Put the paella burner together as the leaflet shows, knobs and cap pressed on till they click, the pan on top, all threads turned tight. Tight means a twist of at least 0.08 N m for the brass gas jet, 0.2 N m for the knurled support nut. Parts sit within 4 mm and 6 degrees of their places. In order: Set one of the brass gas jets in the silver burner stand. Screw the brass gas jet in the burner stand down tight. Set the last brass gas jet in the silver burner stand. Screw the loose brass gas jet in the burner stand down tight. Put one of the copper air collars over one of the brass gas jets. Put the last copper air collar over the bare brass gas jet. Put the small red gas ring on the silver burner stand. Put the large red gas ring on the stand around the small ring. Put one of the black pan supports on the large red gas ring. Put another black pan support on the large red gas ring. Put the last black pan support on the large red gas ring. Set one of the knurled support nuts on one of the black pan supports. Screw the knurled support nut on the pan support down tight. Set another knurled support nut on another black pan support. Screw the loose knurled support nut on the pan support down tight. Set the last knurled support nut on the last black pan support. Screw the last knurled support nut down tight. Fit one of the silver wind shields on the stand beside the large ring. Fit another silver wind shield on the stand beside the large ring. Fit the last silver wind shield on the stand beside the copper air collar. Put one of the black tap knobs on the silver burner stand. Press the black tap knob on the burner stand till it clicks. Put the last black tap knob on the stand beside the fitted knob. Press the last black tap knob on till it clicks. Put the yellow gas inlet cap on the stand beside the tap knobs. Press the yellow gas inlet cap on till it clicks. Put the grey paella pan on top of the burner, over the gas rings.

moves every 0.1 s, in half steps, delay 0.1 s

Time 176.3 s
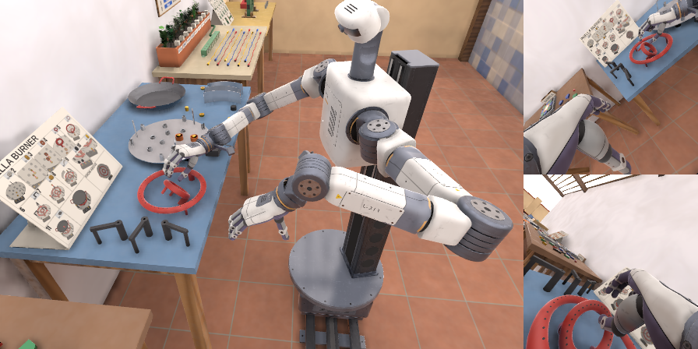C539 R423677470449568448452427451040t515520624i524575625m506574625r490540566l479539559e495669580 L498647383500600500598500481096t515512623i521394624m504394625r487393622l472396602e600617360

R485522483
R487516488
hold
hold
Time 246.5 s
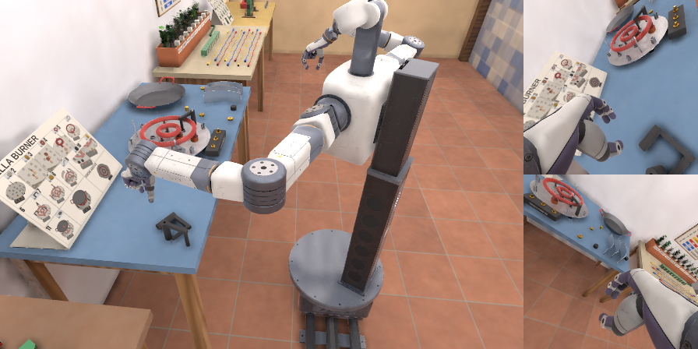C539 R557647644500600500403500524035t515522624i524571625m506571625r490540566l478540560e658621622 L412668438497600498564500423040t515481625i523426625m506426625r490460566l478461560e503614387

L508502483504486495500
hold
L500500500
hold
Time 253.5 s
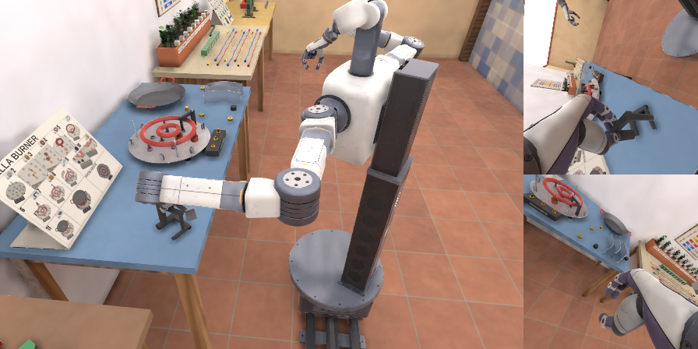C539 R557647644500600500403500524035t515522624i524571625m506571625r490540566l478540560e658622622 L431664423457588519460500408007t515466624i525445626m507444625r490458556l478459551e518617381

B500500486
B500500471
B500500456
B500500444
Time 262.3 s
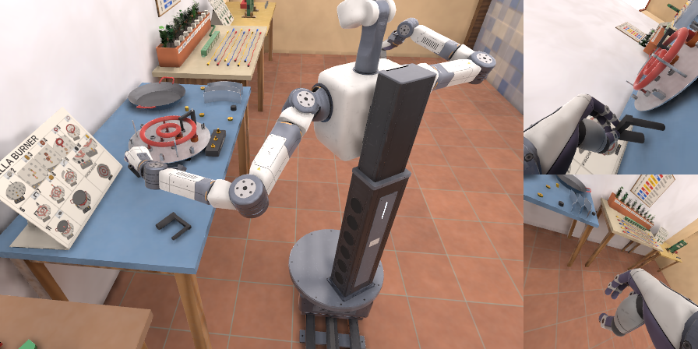C539 R630647640500600500427500568035t515522624i524571625m506571625r490540566l478540560e708622573 L384680492443572540529563428000t516463624i525445626m506455621r490457556l478459551e491654421

hold
hold
hold
L501498498
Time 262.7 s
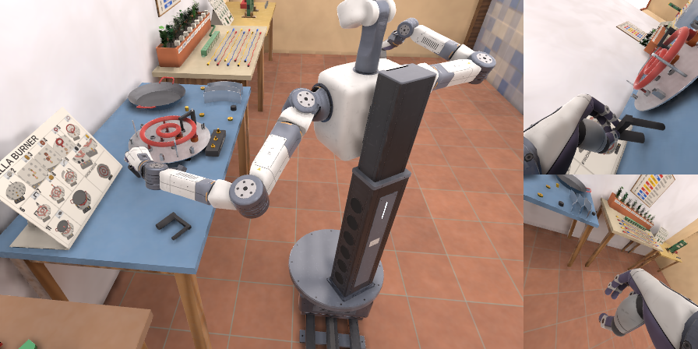C539 R630647640500600500427500568035t515522624i524571625m506571625r490540566l478540560e708622573 L384680492443572540529563428000t516463624i525445626m506455621r490457556l478459551e491654421

L501496498
hold
hold
hold
L500498500496500502500
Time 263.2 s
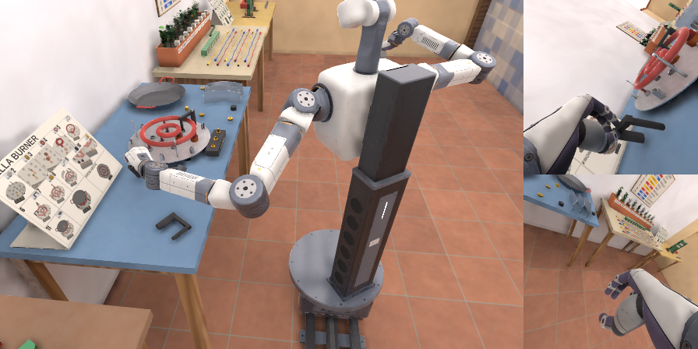C539 R630647640500600500427500568035t515522624i524571625m506571625r490540566l478540560e708622573 L384680492443572540529563428000t516463624i525445626m506455621r490457556l478459551e491653421

L502498501492500501500
L503498502486500502500
L502498504482498504500
L502498504479498504500
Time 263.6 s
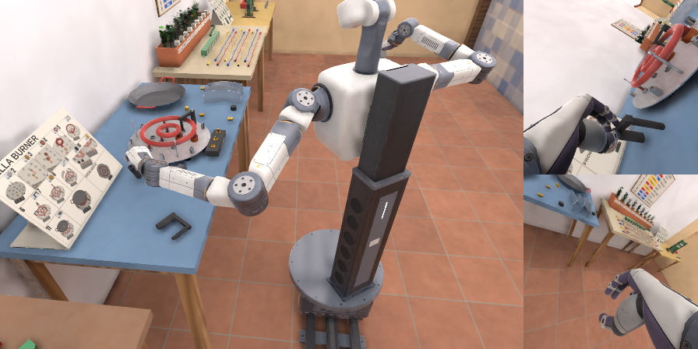C539 R630647640500600500427500568035t515522624i524571625m506571625r490540566l478540560e708622573 L385680492442574533529557423000t516463624i525445626m506455621r490457556l478459551e489648419

L502498504478500506500
L502498504478500506500
L500498503478500506500
L502498504478500506500
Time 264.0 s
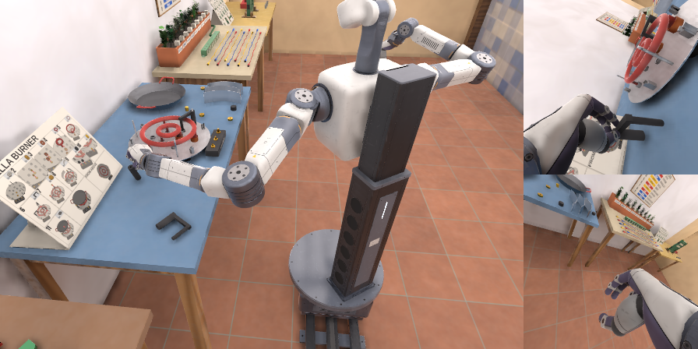C539 R630647640500600500427500568035t515522624i524571625m506571625r490540566l478540560e708622573 L385680492438576521527545415000t517463624i525445626m506455621r490457556l478459551e486637418

L502500504480500507500
L502502504481502508500t499481492i497510496m499502499
L500502503484502505500
L500502503488502503500
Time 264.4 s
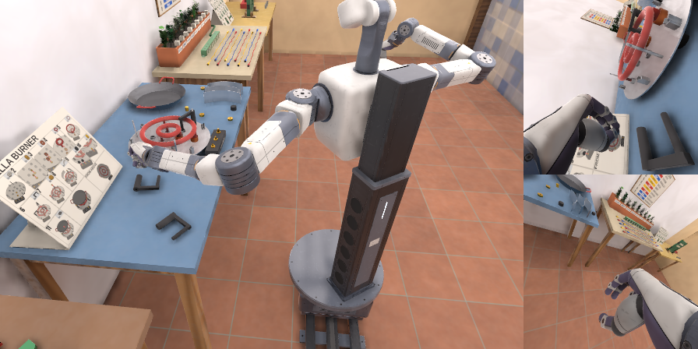C539 R631648640500600500427500568035t515522624i524571625m506571625r490540566l478540560e708622573 L385680493435575511524535409000t517456622i524449625m505455620r490457556l478459551e483626418

Li497512495
Lt501485493
hold
Lt501486494i497511496m501501500l500499500
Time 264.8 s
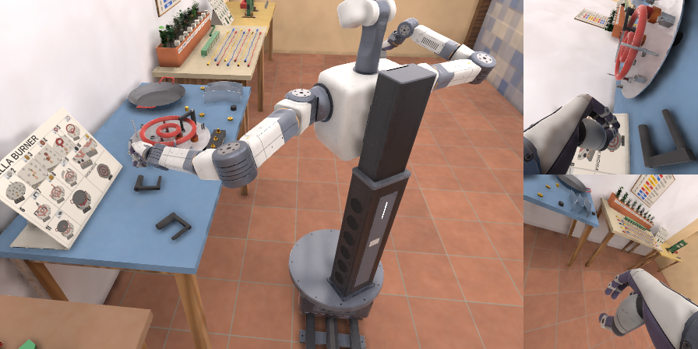C539 R630647640500600500427500568035t515522624i524571625m506571625r490540566l478540560e708622573 L385680493434575510523533408000t517455622i525449625m505455621r490457555l478458550e482624419

Lt500493497i498507497m500499501r500499498l500499499
Lt499497498i499502499
Lt498512503i500485504m499505491r499500500
Lt498532505i498464503m500508473r500502502l500501501
Lt497547503i495456500m500504461r500501505l501502504
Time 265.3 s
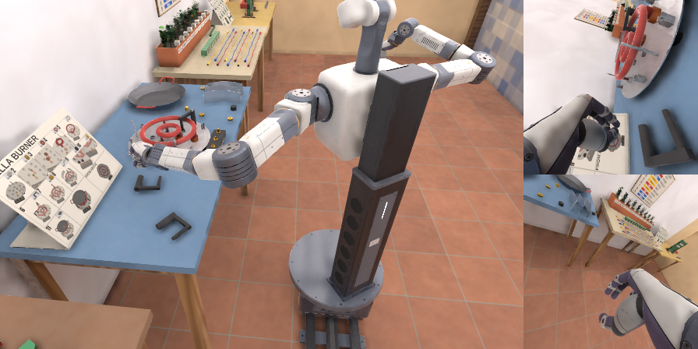C539 R630647640500600500427500568035t515522624i524571625m506571625r490540566l478540560e708622573 L385680493434575510523533408005t516467625i525433629m504460610r490457555l478458550e482624419

Lt499544498i494465496m501497466r500502506l501502505
Lt500528496i495477495m502495483r500502509l501502505
Lt501514497i495489497l500501504
Lt500505499m501498497
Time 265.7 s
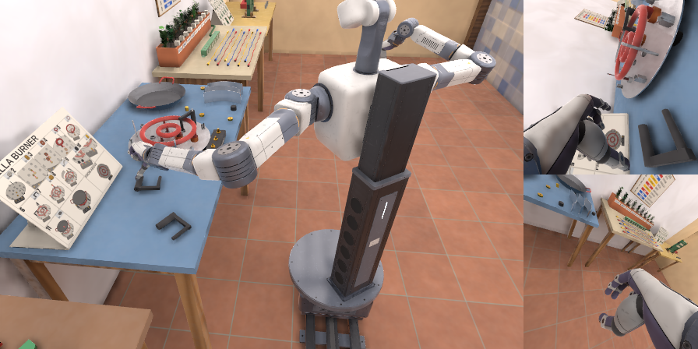C539 R630647640500600500427500568035t515522624i524571625m506571625r490540566l478540560e708622573 L385680493434575510523533408070t515511623i518395624m506458577r490460564l478461556e482624419

Lr500500502l500500502
Li499500500
Ll501500502 B499501504
B495503515
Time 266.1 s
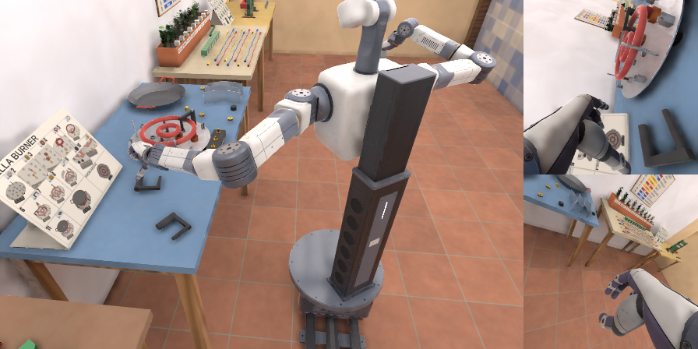C539 R629648640500600500426500567035t515522624i524571625m506571625r490540566l478540560e708622573 L385680491434575509524532409072t515512623i515394624m507456574r490460566l479461559e482624418

B490506528
Ll500500501 B486510542
B482513553
B479515562
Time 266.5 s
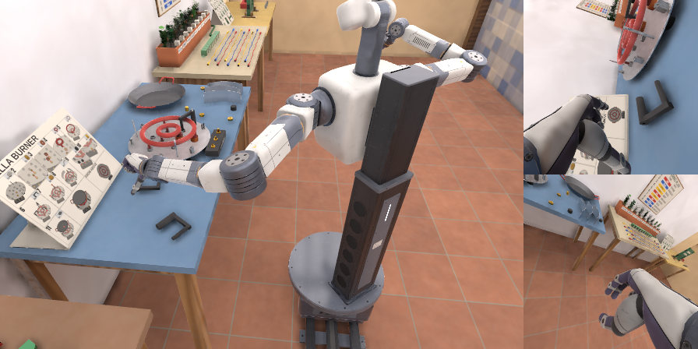C539 R610648637500600500418500557035t515522624i524571625m506571625r490540566l478540560e698622580 L387680457434575500536532412072t515512623i515394624m507456574r490460566l479461560e492624400

B478518569
B477521574
B477523577
B478525577
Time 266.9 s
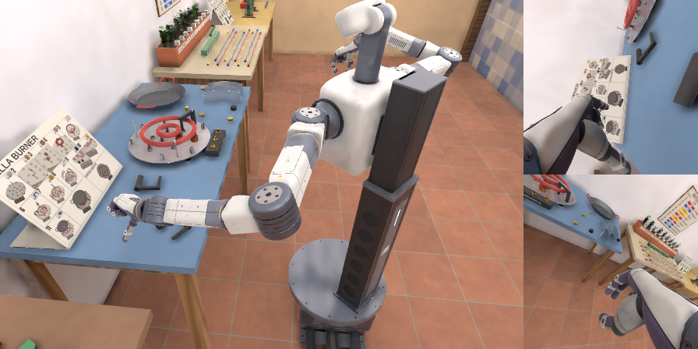C539 R581648627500600500409500541035t515522624i524571625m506571625r490540566l478540560e676622588 L396680408435575488552533421072t515512623i515394624m507456574r490460566l478461560e512624370

B480525576
B483524570
B487521561
B490518551
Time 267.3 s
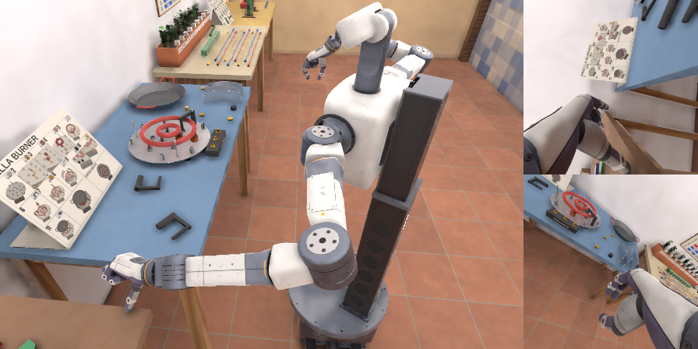C539 R546647608500600500402500519035t515522624i524571625m506571625r490540566l478540560e651622592 L416680354439575474568533435072t515512623i515394624m507456574r490460566l478461560e536624345

B493515541
B495510529
B497505515
hold
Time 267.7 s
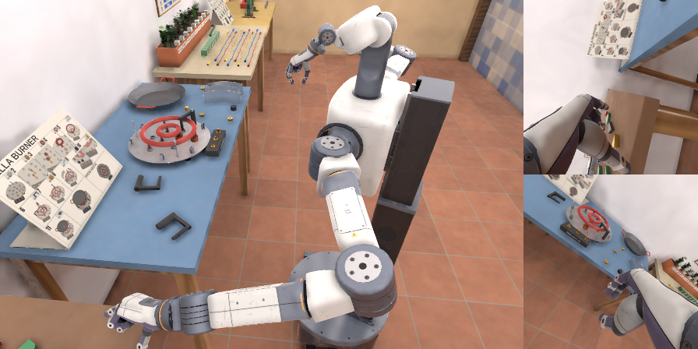C539 R536647601500600500401500512035t515522624i524571625m506571625r490540566l478540560e639622593 L424681337441575470573533440072t515512623i515395624m507456574r490460566l478461560e547624335

hold
hold
hold
hold
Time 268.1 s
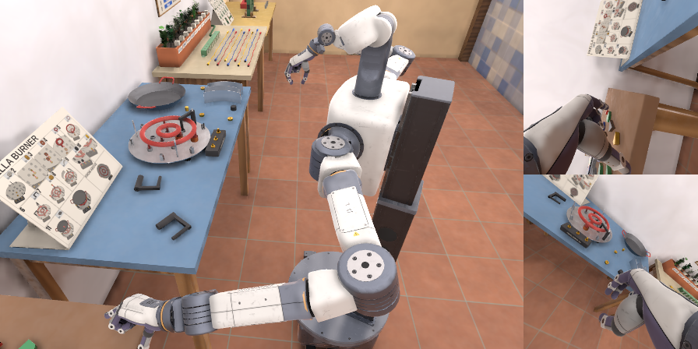C539 R536647602500600500401500512035t515522624i524571625m506571625r490540566l478540560e639622593 L424680338441575469573533440072t515512623i515395624m507456574r490460566l478461560e546624336

hold
hold
hold
L499500502
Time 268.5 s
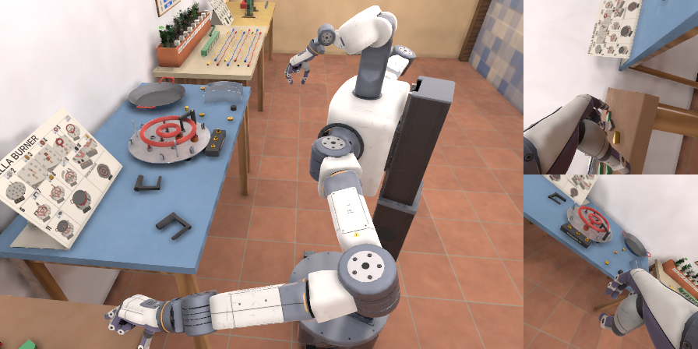C539 R536648602500600500401500512035t515522624i524571625m506571625r490540566l478540560e639622593 L424680338441575469573533440072t515512623i515395624m507456574r490460566l478461560e546624336

L494498505501502498500
L486496515504504498500
L475492526507504498500
L465488539508506496500e462496501
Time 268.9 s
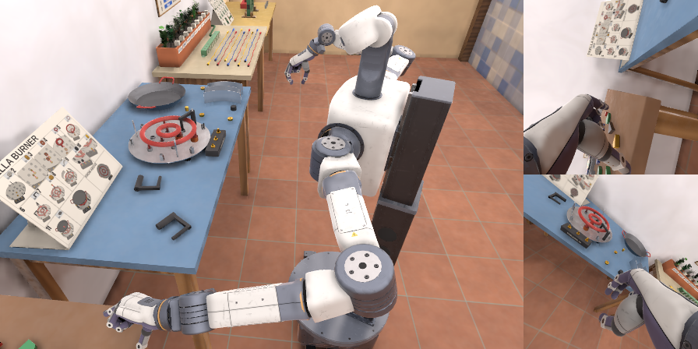C539 R536647602500600500401500512035t515522624i524571625m506571625r490540566l478540560e639622593 L422679341441576472572533439072t515512623i515395624m507456574r490460566l478461560e543624335

L457488550510508493500e457496500
L450486562514508491500e444494500
L444484573516508489500e434492505
L440484585517510488500e427496507
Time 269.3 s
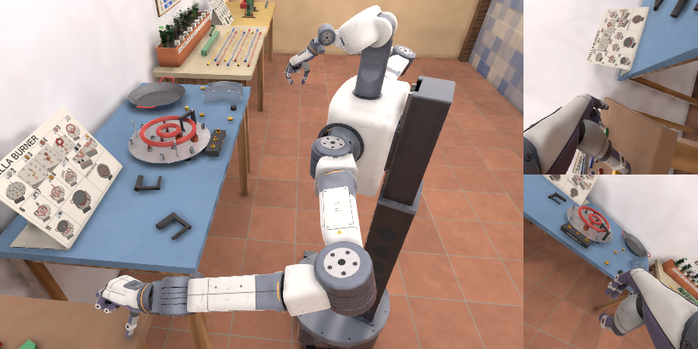C539 R536647602500600500401500512035t515522624i524571625m506571625r490540566l478540560e639622593 L412677354445582483571534438072t515512623i515395624m507456574r490460566l478461560e532622336

L436486597519510485500e419498511
L437488606519506482500e411498518
L437488616520504480500
L439490622520500477500
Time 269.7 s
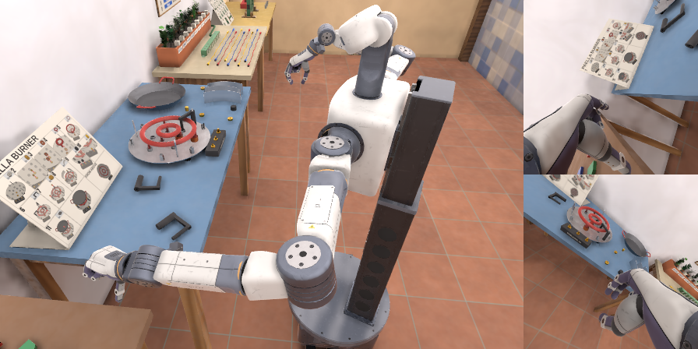C539 R536647602500600500401500512035t515522624i524571625m506571625r490540566l478540560e639622593 L400674376455589497572534439072t515512623i515395624m507456574r490460566l478461560e515622340

L443492630521498476500
L446492637521494476500
L449494640523490477500
L455496642523486477500e410516562
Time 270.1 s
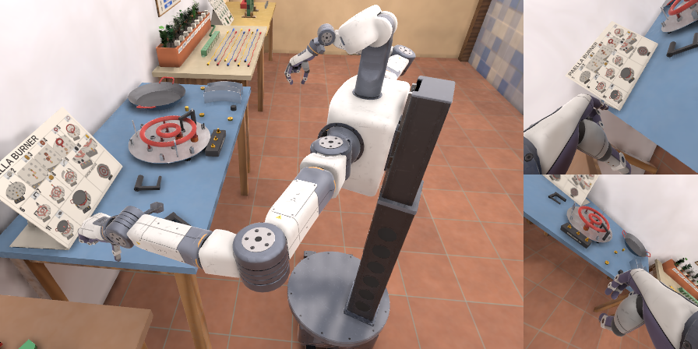C539 R536647602500600500401500512035t515522624i524571625m506571625r490540566l478540560e639622593 L390673404471595509579529446072t515512623i515395624m507456574r490460566l478461560e495623350

L461496644523484477500e414524567
L465498645523480477500e421526571
L471498644523476477500e423524577
L477498639524474478500e432530579
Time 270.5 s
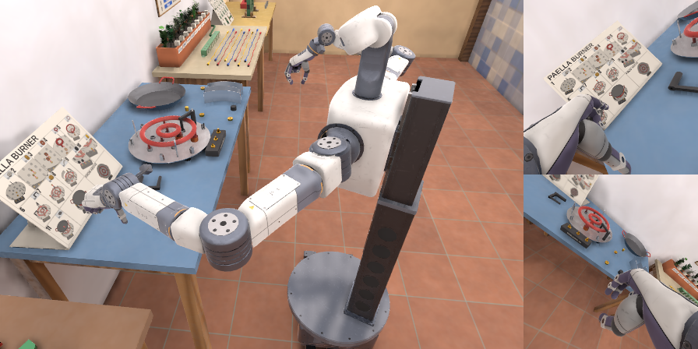C539 R536647602500600500401500512035t515522624i524571625m506571625r490540566l478540560e639622593 L384673434486597521590521461072t515512623i515395624m507456574r490460566l478461560e478628365

L482496632525474481500e445532576
L487498626525472481500e452532576
L490498618523472483500e457526576
L495498609522472484500e465526572
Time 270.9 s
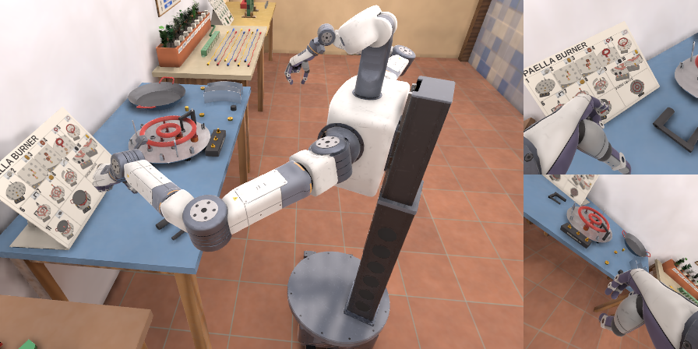C539 R536647602500600500401500512035t515522624i524571625m506571625r490540566l478540560e639622593 L382672463495593537598512485072t515512623i515395624m507456574r490460566l478461560e468634381

L498500599522472487500e472526567
L500500586520474487500e480526560
L501498571518478489500
L502498560514482491500
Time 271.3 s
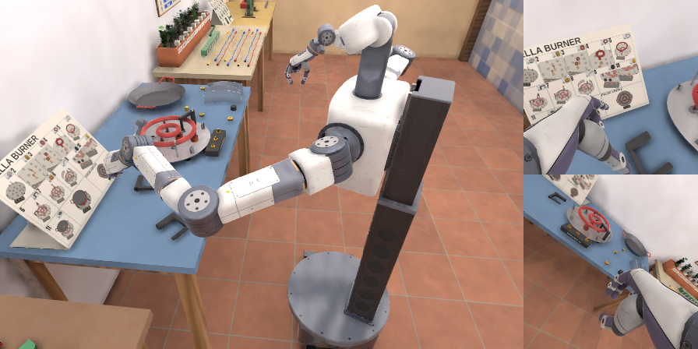C539 R536648602500600500401500512035t515522624i524571625m506571625r490540566l478540560e639622593 L382672479495588547600505501072t515512623i515395624m507456574r490460566l478461560e463639394

L502500547512486494500
L502500534509488494500
L501500521505492496500
hold
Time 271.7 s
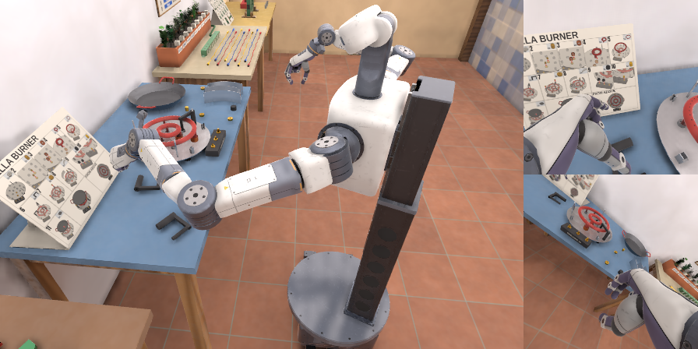C539 R536647602500600500401500512035t515522624i524571625m506571625r490540566l478540560e639622593 L382672487495585552599500510072t515512623i515395624m507456574r490460566l478461560e462640399

hold
hold
L500532500502500501500t500491502i499506502
L500562503t500486502i499511502
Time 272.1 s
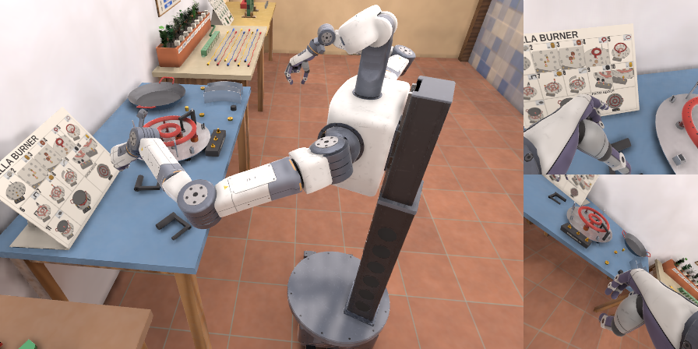C539 R536647602500600500401500512035t515522624i524571625m506571625r490540566l478540560e639622593 L382673487494585553599500510070t515511623i515396624m507456574r490460566l478461560e462641399

L500582503t500486501i500512501
L499570502i500511500
L500544500i500509500
L501516498i500511500
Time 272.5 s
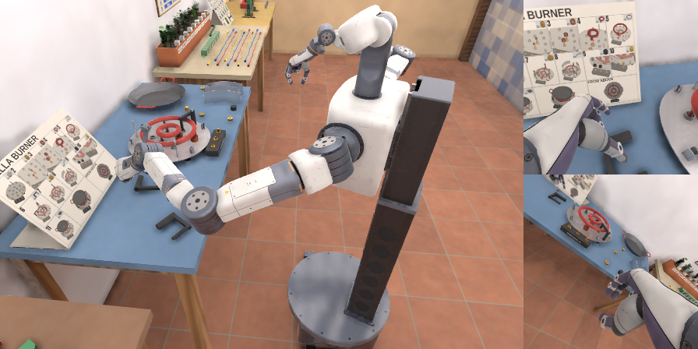C539 R536647602500600500401500512035t515522624i524571625m506571625r490540566l478540560e639622593 L382687488494585553599500510047t515495626i515411626m507456574r490460566l478461560e464647400

Lt500498498i500511500
Lt500492499i500510499
Lt500489500i500505500
Lt500489500i500505500
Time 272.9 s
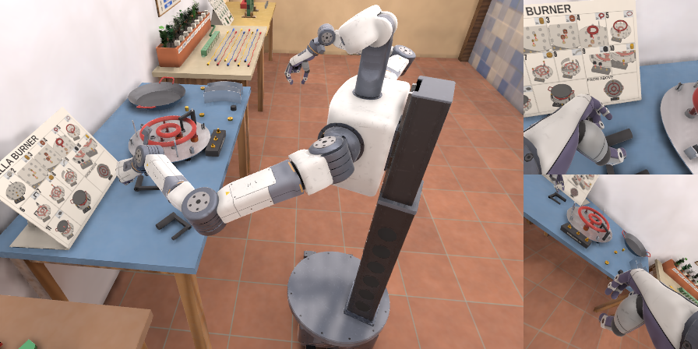C539 R536647602500600500401500512035t515522624i524571625m506571625r490540566l478540560e639622593 L382687487494585553599500510033t515488624i515424625m507456574r490460566l478461560e464647400

L500500500t500499500i500502500
L499502502t500493499i501511498m500500498r500500498l500500499
Lt500497500i500501500m499500500r500500499l501500500
Lt500496500m500500501r500500501
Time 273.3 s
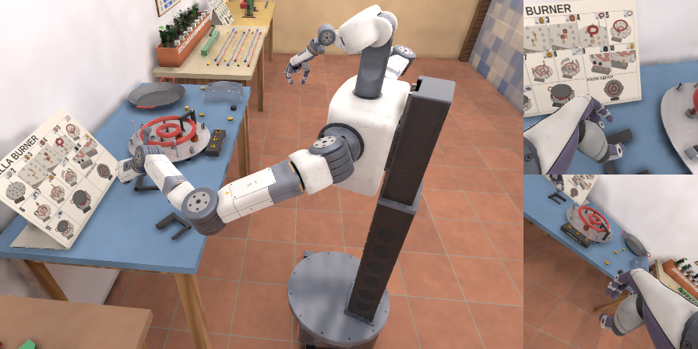C539 R536647602500600500401500512035t515522624i524571625m506571625r490540566l478540560e639622593 L382687488494585553599501510024t515482624i515429625m506456573r490460565l479461559e464648401

L500500500t500496500i500501500m500500501r500500501
Lt501488498i502512497m500500498r500499498l500500498
Lt500499500i500499500m499500500r500499500l500501500
L501508498501500498500m500500501r500500501l500500501
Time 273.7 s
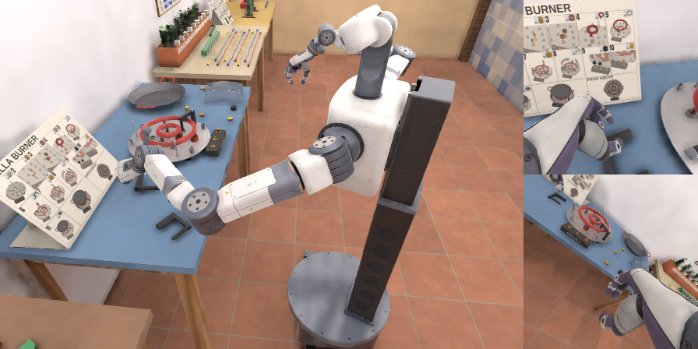C539 R536647602500600500401500512035t515522624i524571625m506571625r490540566l478540560e639622593 L382687488494585553599500510014t516474623i516435624m506456573r490459565l479461558e464648401

L502524497l500500501
L502538497
L501544498
L500540500
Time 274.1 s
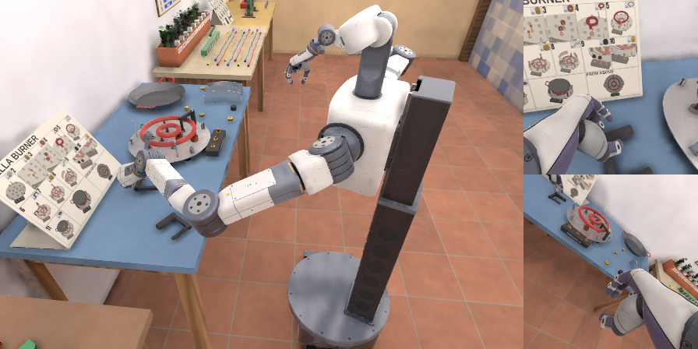C539 R536647602500600500401500512035t515522624i524571625m506571625r490540566l478540560e639622593 L383695487495584553599500510023t515479624i515427625m506456574r490460566l479461560e464650401

L502534501
L500520500
hold
L500502500
